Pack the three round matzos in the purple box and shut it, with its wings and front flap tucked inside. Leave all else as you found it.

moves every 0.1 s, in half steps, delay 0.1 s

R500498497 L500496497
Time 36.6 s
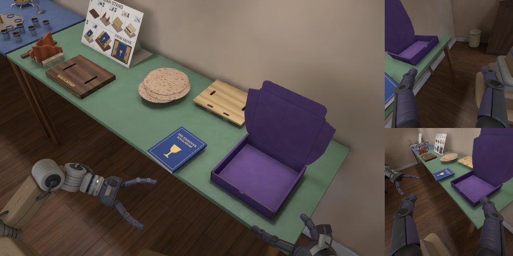C546 R560674336463541583593519532126t500426646i500574647e627666252 L469711372591540488480515403126t500575646i500426647e378694334

R500494497 L500494497
R500484497e497494503 L500484497e501488501
R501472496e497486503 L501472496e501476501
R500462494e497476503 L500462494e501466501
R500454497e496466504 L500454494e503462503
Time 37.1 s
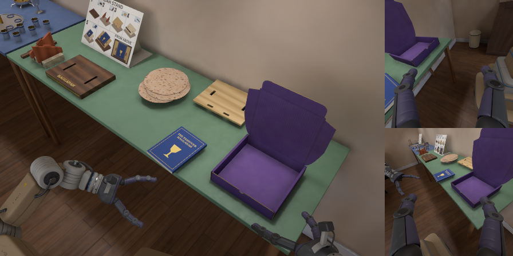C546 R560670336463541583593519532126t500426646i500574647e626664253 L469707372591539488480515403126t500575646i500426647e378691334

R500448497e496460504 L500446497e504458504
R500450497e496462501 L500450497e503456503
R500454497e497464500 L500454497e501456501
R500458497e497466500 L500458497e501458501
R501460496e497468500 L500458497e501460501
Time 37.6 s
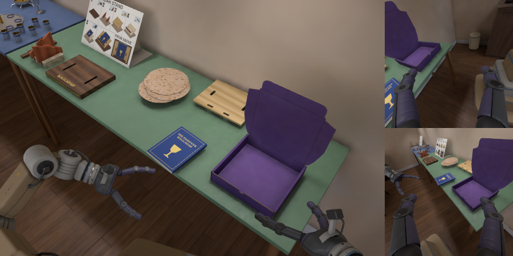C546 R559657336463541583593519532126t500426646i500574647e625653253 L469694372591540488480515403126t500575646i500426647e378680334

R501458496e497468500 L500458497e501462501
R500462497e497468500 L501460496e503464503
R500462497e497468500 L501462496e504464501
R500456497e497464500 L500456497e501458501
R501456496e497464500 L500456497e501458501
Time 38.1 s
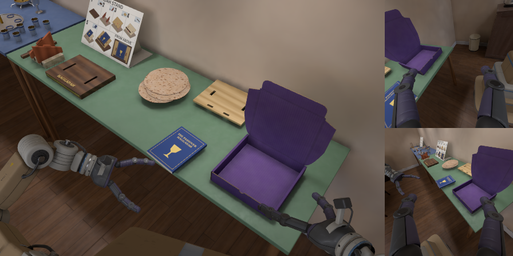C546 R559647336463541583593519532126t500426646i500574647e625644253 L469684372591540488480515403126t500575646i500426647e379670334

R501458496e497466500 L500458494e501460501
R501460499e499466499 L501460496e503462500
R501458499e497464500 L500458497e503460503
R500458497e499464501 L500456497e503460503
R501460496e499468501 L500460494e501462501
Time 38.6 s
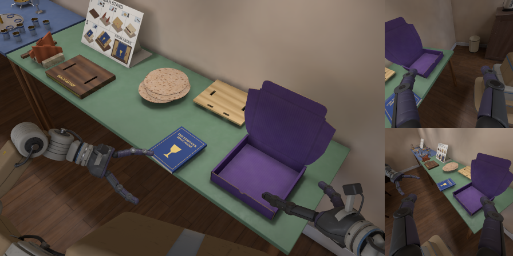C546 R560636336463541583593519532126t500426646i500574647e624633253 L469673372591540488480515403126t500575646i500426647e379659334

R501460496e499468501 L501460496e501462501
R500464497e499470501 L501462496e503464503
R500474497e499476499 L500472497e503468500
R501486496e500490500 L500486497e503480500
R501494496 Le504496501
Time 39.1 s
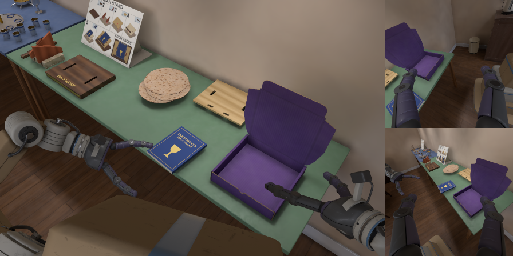C546 R559628336463541583593519532126t500426646i500574647e624625253 L469665372591540488480515403126t500575646i500426647e379649334

hold
hold
hold
L494504492500494503500
L487516490497486506500
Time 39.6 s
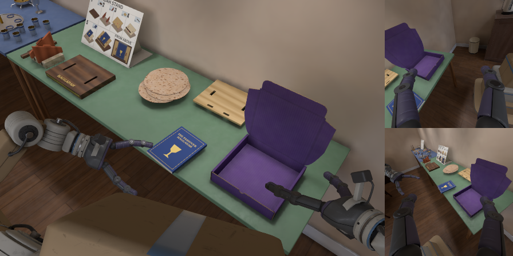C546 R560628336463541583593519532126t500426646i500574647e624625253 L469665372591540488481515403126t500575646i500426647e379649334

L478532485495476509500
L470544482492466511500
L464550479490460513500
L460554478490458513500e486542420
L461554480490458510500e484530415
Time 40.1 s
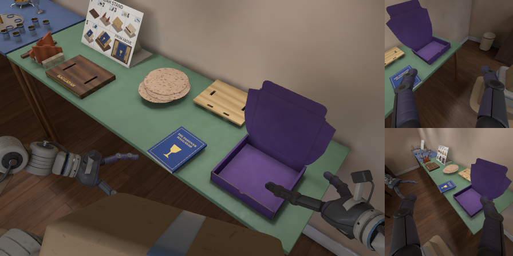C546 R559628336463541583593519532126t500426646i500574647e624624253 L462677369587548510508508401126t500575646i500426647e375658320

L463556478492456509500e493532412
L464554479492454509500e508540411
L463556481493454507500e519542408
L463556481496456504500e528540405
L464556479494456503500e536542402
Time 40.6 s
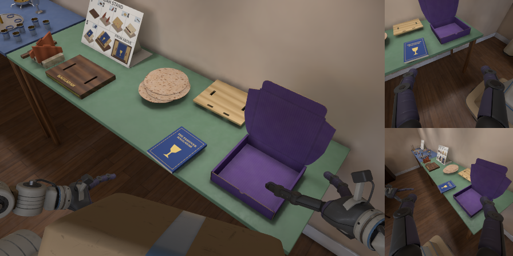C546 R560628336463541583593519532126t500426646i500574647e624624253 L451693365573555540547502412126t500575646i500426647e375668295

L464552479496456501500
L467548482497458500500
L476538485499468501500
L484524490500480500500
L493510496500490500500
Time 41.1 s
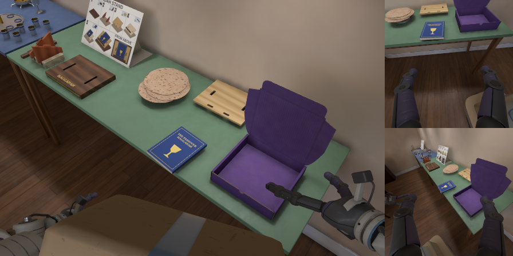C546 R560628336463541583593519532126t500426646i500574647e624625253 L442706362555557561574500433126t500575646i500426647e388677270

L497502497
hold
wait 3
L500496497
L500494497
hold
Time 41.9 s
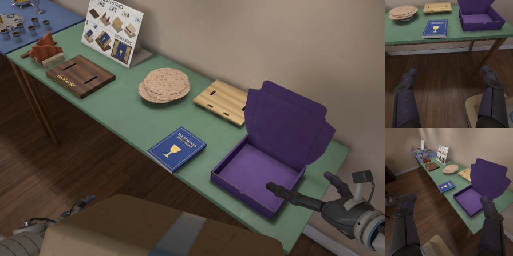C546 R560628336463541583593519532126t500426646i500574647e624625253 L441707362553557563576500435126t500575646i500426647e390678267

hold
hold
B500501499
B502505498
B504511495
B506517492
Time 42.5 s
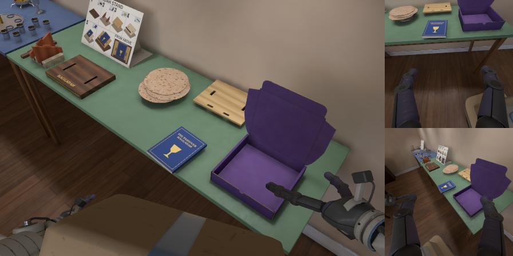C546 R560628336463541583593519532126t500426646i500574647e623625254 L441706362553557562576501435126t500575646i500426647e390678268

B508522489
B510528487
B512533484
B514538482
B515542480
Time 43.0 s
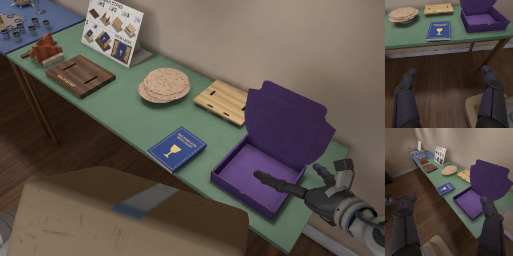C546 R554628344467541585594519528126t500426646i500574647e614625258 L437706374556557560573501432126t500575646i500426647e381678283

B517547477
B519551475
B521556473
B521558472
B522561471
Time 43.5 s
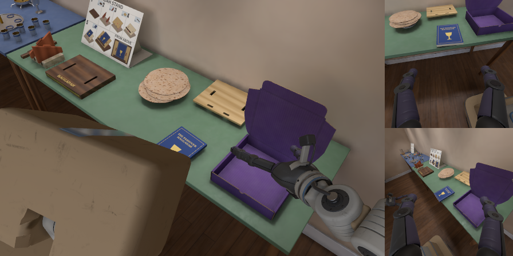C546 R544628359474541587596519519126t500426646i500574647e596625268 L430706400561557555567501426126t500575646i500426647e366678313

B524564469
B526567467
B526568467
B526569467
B526571466
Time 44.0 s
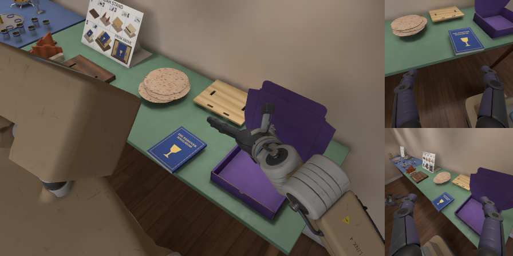C546 R532628381485541590598519508126t500426646i500574647e574625284 L423706434567557547558500418126t500575646i500426647e350678355

B526570466
B526569466
B526568467
B526568467
B525566468
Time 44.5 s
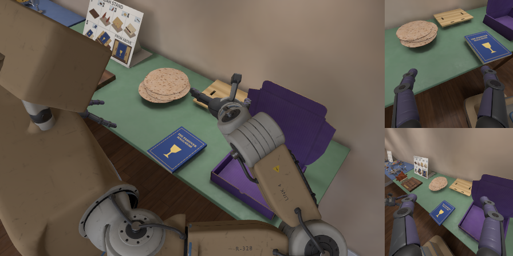C546 R522628405496541591598519496126t500426646i500574647e551625305 L421706472572557539547500412126t500575646i500426647e339678403

B524565469
B523562470
B522560471
B520555474
B519551476
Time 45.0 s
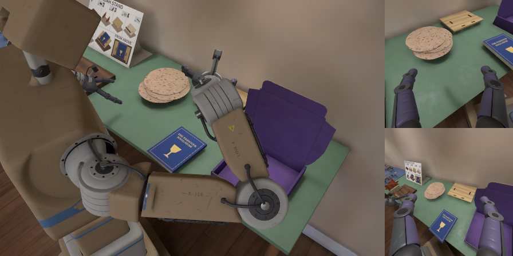C546 R515628429507541591597519484126t500426646i500574647e533625325 L423707507576557530536500407126t500575646i500426647e334678448

B518547477
B516543479
B514539481
B512533484
B510528486
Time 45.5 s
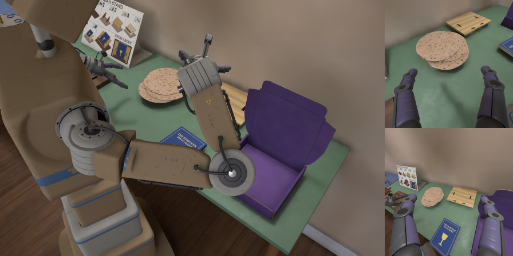C546 R513628446514541590595519476126t500426646i500574647e522625341 L428706532578557524529500404126t500575646i500426647e333678480

B508523489
B506517492
B504511495
hold
hold
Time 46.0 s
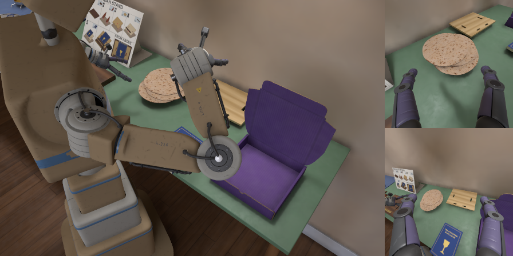C546 R512628454517541589594519473126t500426646i500574647e517625349 L430707543579557521525500403126t500575646i500426647e334678494

hold
hold
hold
L510502518504504501500t500492500i500508500
L525506541510508504500t500488500i500512500
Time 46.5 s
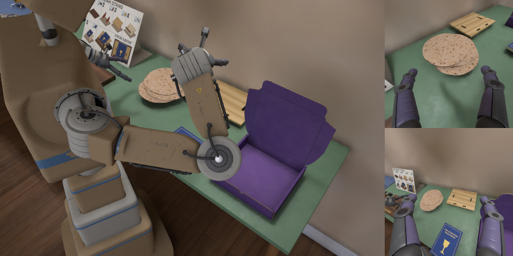C546 R512628454518541589594519473126t500426646i500574647e517625349 L430706543579557521525500403126t500575646i500426647e334678495

L538512564514512505500t500489500i500511500
L548516583519514507500t500491500i500511500
L554516594520514508500t500493500i500511500
L553514592521514509500t500495500i500511500
L553514590521516509500t500495500i500504500
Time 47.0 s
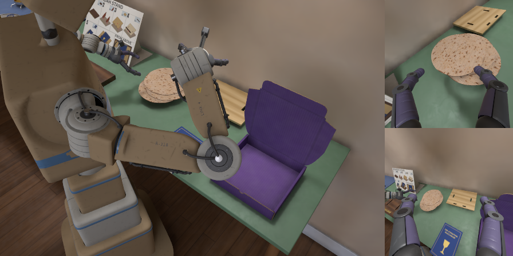C546 R512628454518541589594519473126t500426646i500574647e517625349 L441710561579559520514515402099t500559646i500443647e345681514

L554516591521516509500t500494500i500504500
L554516591520514508500t500501500i500505500
L557516591523516508500t500493501i500519499
L557516591523516508500t500498500i500501500
L551516582520514508500t500494500i500505500
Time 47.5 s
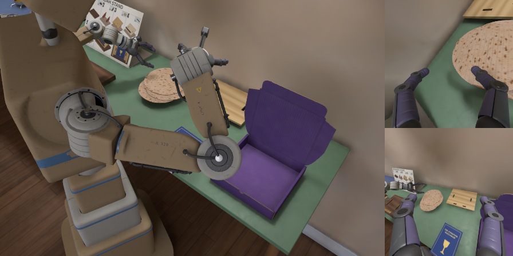C546 R512628454518541589594519473126t500426646i500574647e517624349 L457716586577561519497534406083t500554647i500454647e363676536

L541526564516510507500t500500499i500491500
L528536538513508504500
L516538504
L509530479
L508516460
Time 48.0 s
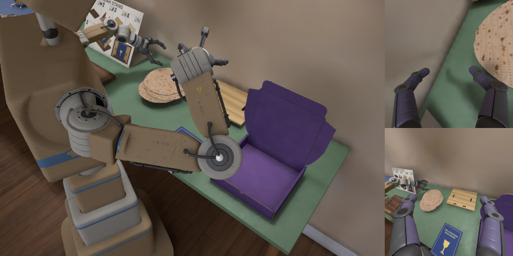C546 R512628454518541589594519473126t500426646i500574647e517624349 L466724600576562520486545412082t500550646i500451647e378671544

L509502453
L510496455
L509496462
L507496476
L501494490
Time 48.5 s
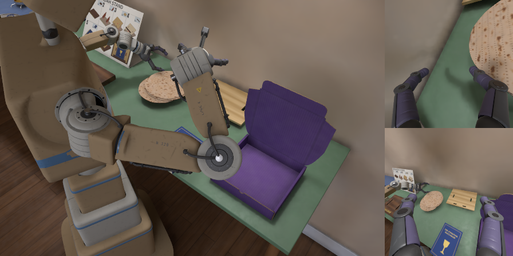C546 R512628454517541589594519473126t500426646i500574647e517624349 L469727590576562520487545412083t500550646i500450647e375677539

L499482499500500500500
L500470503
L521464495497500506500
L548466482497500511500
L576482470496500518500
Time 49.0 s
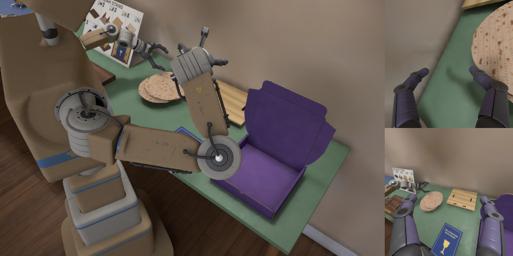C546 R512628454518541589594519473126t500426646i500574647e517624349 L471722589575563520486544411083t500550646i500450647e376676540

L597492460495500523500
L605496457493500524500
L604496458493500524500
L597498460495500523500
L587502462495500520500
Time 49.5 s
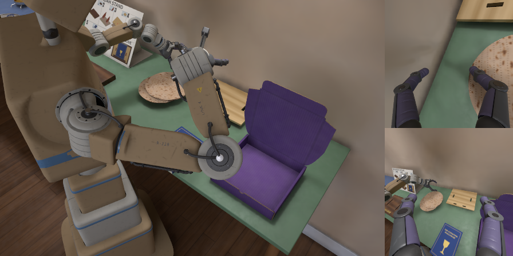C546 R512628454518541589594519473126t500426646i500574647e517624349 L496721580561578516478536409083t500550646i500450647e404670541

L557518469496500516500
L519534480
L490532485500500503500
L470520485
L459508482
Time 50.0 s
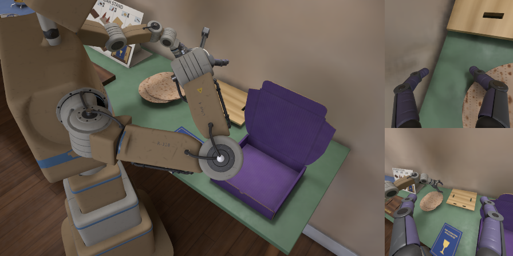C546 R512628454517541589594519473126t500426646i500574647e517624349 L508728573551585513474530408083t500550646i500450647e421663537

L453502480
L457498481
L467498485
L480496492t500502500
L493492496
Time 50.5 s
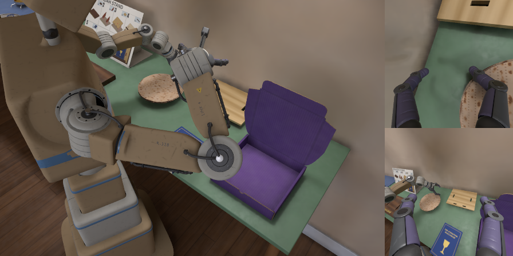C546 R512628454517541589594519473126t500426646i500574647e517624349 L498729569552585514474531408082t500550646i500450647e409672537

L501480499
L500466497501502499500t500494500i500506500
L476460485507506496500t500487500i500512500
L446466470514512494500i500512500
L420476456521518490500i500512500e398536496
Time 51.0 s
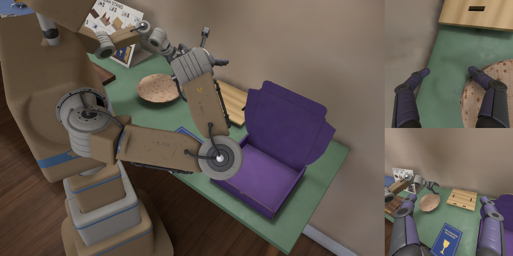C546 R513628454517541589594519473126t500426646i500574647e517624349 L496723568553584514473533410074t500545646i500455647e406673537

L406482448524522487500t500493500i500512500
L400486442524524487500t500489500i500512500
L401490444525524488500t500488500i500511500
L404494441528524488500t500493500i500505500
L403496440529522487500t500495500i500504500
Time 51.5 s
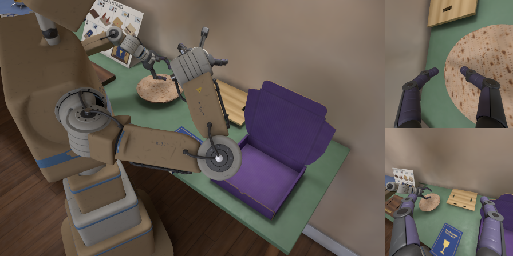C546 R512628454517541589594519473126t500426646i500574647e517624349 L472719555564574521462555425040t500530646i500472647e372680534

L401496441531520488500t500494499i500508498
L401498444531518488500t500499500i500501500
L408502448531518491500t500499500i500500501e395480385
L413506455534518494500i500498501e413474386
L426516462537518499500i500499500
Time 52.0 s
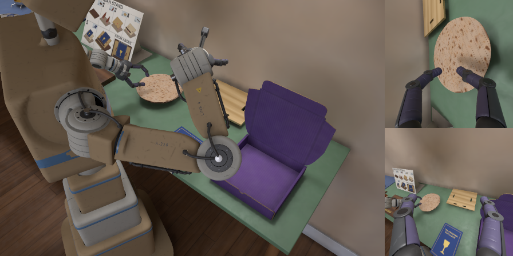C546 R512628454517541589594519473126t500426646i500574647e517624349 L447718540575561525456575451030t500524646i500477646e337676512

L444522471534516502500
L460522478527514504500
L471516484520510505500
L484508493
L493502496
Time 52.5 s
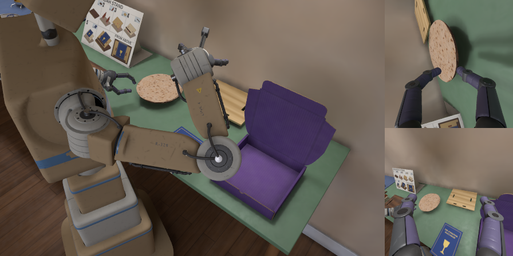C546 R512628454517541589594519473126t500426646i500574647e517625349 L434723533578555530449584479030t500524646i500477647e327670494

L499498499500500500500
hold
hold
hold
L503510500501500496500
L510524504504500490500
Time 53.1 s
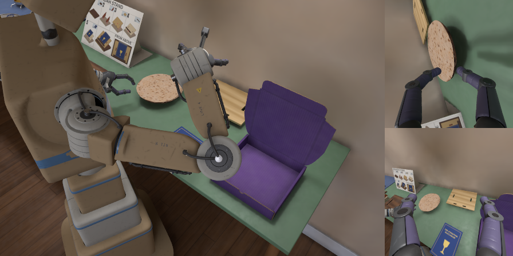C546 R512628454517541589594519473126t500426646i500574647e517625349 L433724533578555530449584480030t500524646i500477647e326670494

L519534507505500486500
L523538508505500486500
L528530511505500489500
L533518512503500491500
L533504512503500494500
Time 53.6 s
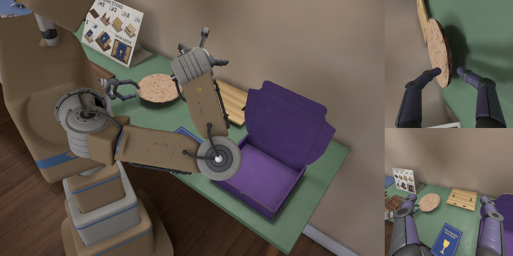C546 R512628454517541589594519473126t500426646i500574647e517625349 L439732535583545532458589484030t500524646i500477647e333677491

L528498511504500493500t500495500i500505500
L517488505505500486500
L504482501507500479500t500495500i500505500
L497478500509500476500t500499500i500505500
L494478497509500476500i500505500
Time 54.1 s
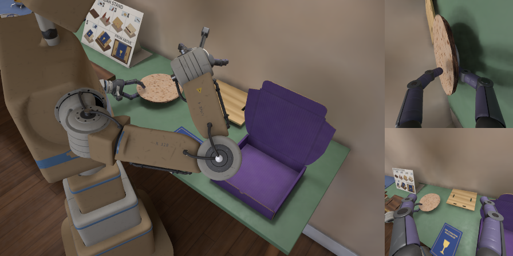C546 R512628454517541589594519473126t500426646i500574647e517625349 L445731537588534534469594488022t500520646i500481647e338681491

L494482497508500480500t500501500i500505500
L496486499507500484500i500505500
L497488500505500489500i500505500
Li500505500
L499494499501500496500i500505500
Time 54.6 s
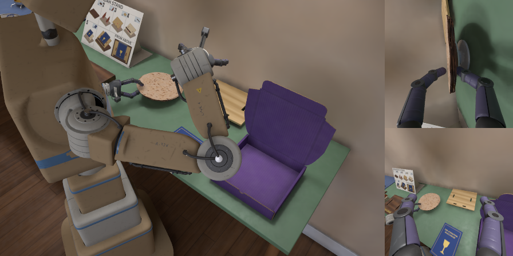C546 R512628454517541589594519473126t500426646i500574647e517625349 L444727537592516535485599494017t500521647i500488647e339682489

L497494497501500496500i500505500
L497494497501500496500i500505500
Lt500496498i500503498
L499496499500500497500t500491497i500508495
Lt500487495i500514492
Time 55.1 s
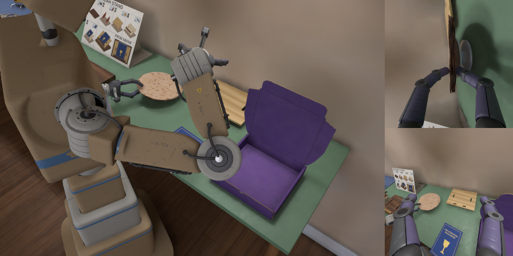C546 R512628454517541589594519473126t500426646i500574647e517625349 L444726537593513535488599495011t500521646i500494647e339682489

L497498500t500486495i500517491
hold
hold
L499492499501500499500
L499484499503500494500
